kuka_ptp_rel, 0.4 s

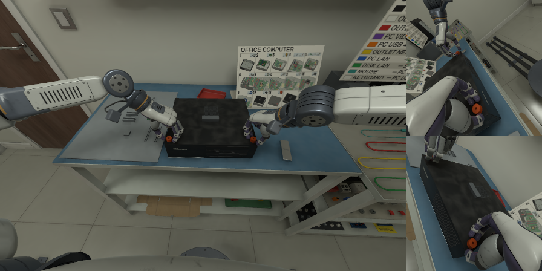R joints 126 51 -132 124 77 -37 42, 487 -149 110, -1 -1 -100, 80 60 -1, 25, tips 15 27 124, 24 66 125, 6 67 125, -10 40 66, -21 39 59. L joints 100 57 -101 110 119 -56 -44, 470 154 110, 0 0 -100, -4 100 0, 25, tips 15 -27 124, 23 -66 126, 6 -67 125, -10 -40 66, -21 -39 60. Torso joints 599. Base. Head 4 48. Camera 128 6 509, 67 5 -74, 7 -100 0

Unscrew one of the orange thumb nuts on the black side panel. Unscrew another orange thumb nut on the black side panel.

R: PTP_REL {A1 -6.10, A2 -9.01, A3 9.04, A4 3.08, A5 -10.83, A6 -30.82, A7 50.46}
R: GRIP(25.5)
L: PTP_REL {A1 -4.73, A2 -11.09, A3 5.21, A4 -14.18, A5 8.24, A6 -24.76, A7 -36.69}
L: GRIP(24.9)
SET_torso({t1 0.8})
